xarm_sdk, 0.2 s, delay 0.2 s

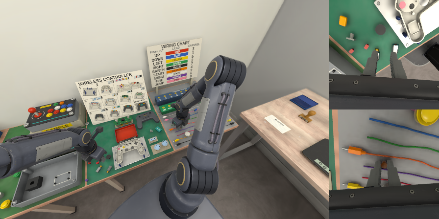R 347 -407 821, 0 0 -100, 5 -100 0, 12. L 415 75 891, 0 0 -100, -85 -53 0, 23. Base. Camera 36 -48 1528, 53 -40 -75, -60 -80 0
right.set_servo_cartesian([346.6, -406.6, 821.5, 179.9, -0.1, 3.0])
right.set_gripper_position(91)
left.set_servo_cartesian([414.8, 75.4, 891.3, -180.0, -0.3, -57.7])
left.set_gripper_position(180)
base.move(0.0, 0.0, 0.0)

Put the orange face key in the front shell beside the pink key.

right.set_servo_cartesian([346.5, -406.6, 821.6, 179.6, -0.4, 3.0])
right.set_gripper_position(67)
left.set_servo_cartesian([399.9, 170.2, 894.0, -180.2, -0.3, -76.1])
